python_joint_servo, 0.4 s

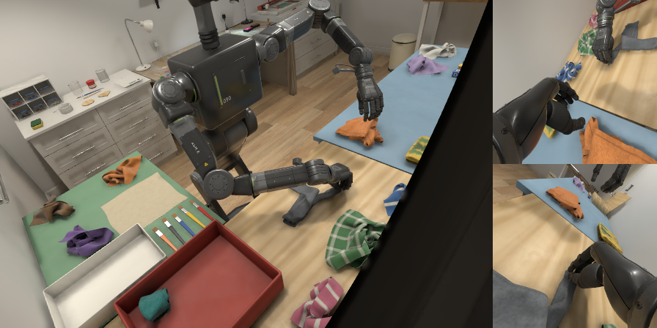R joints 45 10 -65 73 75 -50 -46, 432 115 819, 2 19 -98, 4 98 19, 0, tips 15 40 125, 21 53 126, 4 51 126, -13 47 122, -27 49 110. L joints 0 98 -22 114 112 -29 -34, 377 375 968, 6 -5 -100, -76 64 -7, 40, tips 15 -19 124, 21 -74 126, 4 -74 125, -13 -75 122, -27 -76 109. Torso joints 356. Base. Camera 843 -561 1619, -63 44 -64, 68 72 -17
right.servo_j([0.791, 0.171, -1.135, 1.275, 1.314, -0.880, -0.801])
right.gripper.move(0.000)
right.move_thumb(0.015, 0.040, 0.125)
right.move_index(0.021, 0.053, 0.126)
right.move_middle(0.004, 0.051, 0.126)
right.move_ring(-0.013, 0.047, 0.122)
right.move_little(-0.027, 0.049, 0.110)
left.servo_j([0.002, 1.706, -0.375, 1.984, 1.957, -0.508, -0.598])
left.gripper.move(0.040)
left.move_thumb(0.015, -0.019, 0.124)
left.move_index(0.021, -0.074, 0.126)
left.move_middle(0.004, -0.074, 0.125)
left.move_ring(-0.013, -0.075, 0.122)
left.move_little(-0.027, -0.076, 0.109)
torso.move(0.356)
base.move(0.000, 0.000, 0.000)

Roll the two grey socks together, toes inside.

right.servo_j([0.780, 0.226, -1.124, 1.404, 1.159, -0.844, -0.537])
right.move_thumb(0.017, 0.058, 0.118)
right.move_index(0.020, 0.041, 0.121)
right.move_middle(0.005, 0.045, 0.123)
right.move_little(-0.027, 0.048, 0.110)
left.servo_j([0.001, 1.708, -0.375, 1.986, 1.955, -0.507, -0.595])
